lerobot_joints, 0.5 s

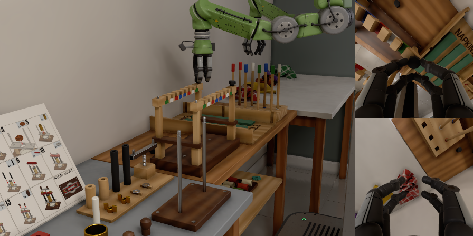R joints 21 -5 74 46 119 152 41, 504 -348 1037, 1 3 -100, 56 83 4, 33, tips 18 -25 147, 18 25 147, -18 24 146, -18 -25 147. L joints 24 -19 86 42 123 143 -131, 457 371 1018, -1 1 -100, 63 -77 -2, 20, tips 18 18 146, 18 -18 146, -18 -4 146, -18 5 145. Torso joints 804. Base. Camera -247 1824 1301, 47 -84 -26, -87 -49 -2
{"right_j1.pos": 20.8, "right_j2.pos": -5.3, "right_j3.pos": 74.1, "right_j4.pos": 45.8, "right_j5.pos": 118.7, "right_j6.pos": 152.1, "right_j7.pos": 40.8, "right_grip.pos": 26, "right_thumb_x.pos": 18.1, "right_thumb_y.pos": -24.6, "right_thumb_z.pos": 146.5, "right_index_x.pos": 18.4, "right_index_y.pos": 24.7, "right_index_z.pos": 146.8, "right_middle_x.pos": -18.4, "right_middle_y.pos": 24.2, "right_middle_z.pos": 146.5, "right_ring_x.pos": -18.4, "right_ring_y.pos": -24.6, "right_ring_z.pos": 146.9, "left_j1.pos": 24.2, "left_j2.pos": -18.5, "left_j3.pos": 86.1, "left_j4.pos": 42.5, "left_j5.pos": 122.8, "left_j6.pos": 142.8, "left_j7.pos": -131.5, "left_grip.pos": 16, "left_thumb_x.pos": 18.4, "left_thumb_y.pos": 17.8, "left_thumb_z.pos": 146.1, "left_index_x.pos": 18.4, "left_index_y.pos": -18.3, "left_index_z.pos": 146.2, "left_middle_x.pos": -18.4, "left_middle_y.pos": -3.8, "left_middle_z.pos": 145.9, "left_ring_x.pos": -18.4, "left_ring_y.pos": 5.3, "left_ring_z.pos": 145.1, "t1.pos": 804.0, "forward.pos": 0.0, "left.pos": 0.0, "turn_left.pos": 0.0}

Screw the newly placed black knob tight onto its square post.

{"right_j1.pos": 20.8, "right_j2.pos": -5.3, "right_j3.pos": 74.1, "right_j4.pos": 45.8, "right_j5.pos": 118.7, "right_j6.pos": 152.1, "right_j7.pos": 40.8, "right_grip.pos": 26, "right_thumb_x.pos": 18.1, "right_thumb_y.pos": -25.2, "right_thumb_z.pos": 146.5, "right_index_x.pos": 18.4, "right_index_y.pos": 24.9, "right_index_z.pos": 146.6, "right_middle_x.pos": -18.4, "right_middle_y.pos": 23.4, "right_middle_z.pos": 147.0, "right_ring_x.pos": -18.4, "right_ring_y.pos": -24.1, "right_ring_z.pos": 146.6, "left_j1.pos": 24.8, "left_j2.pos": -19.6, "left_j3.pos": 88.7, "left_j4.pos": 39.8, "left_j5.pos": 124.5, "left_j6.pos": 140.5, "left_j7.pos": -144.5, "left_grip.pos": 4, "left_thumb_x.pos": 18.4, "left_thumb_y.pos": -12.4, "left_thumb_z.pos": 129.7, "left_index_x.pos": 18.4, "left_index_y.pos": 23.9, "left_index_z.pos": 119.5, "left_middle_x.pos": -18.4, "left_middle_y.pos": 35.6, "left_middle_z.pos": 114.6, "left_ring_x.pos": -18.4, "left_ring_y.pos": -32.0, "left_ring_z.pos": 116.3, "t1.pos": 804.1, "forward.pos": 0.1, "left.pos": -0.1, "turn_left.pos": 0.0}
